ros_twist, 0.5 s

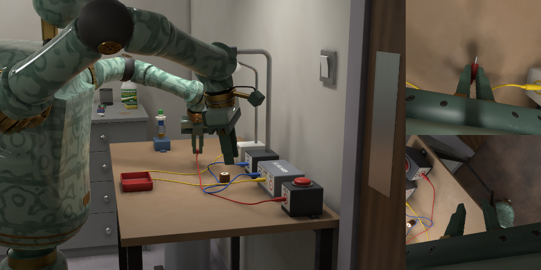R 525 -144 205, 17 13 -98, -24 -96 -17, 30. L 415 491 57, -2 24 -97, 100 9 0, 11. Base. Camera 512 -1269 503, -4 97 -22, 100 4 -1

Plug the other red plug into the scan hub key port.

right_twist: {linear: {x: 0.000, y: 0.000, z: 0.000}, angular: {x: 0.00, y: 0.00, z: 0.00}}
right_gripper: {position: 0.030}
left_twist: {linear: {x: -0.004, y: -0.199, z: 0.115}, angular: {x: 0.02, y: 0.00, z: -0.76}}
left_gripper: {position: 0.000}
cmd_vel: {linear: {x: 0.000, y: 0.000}, angular: {z: 0.000}}
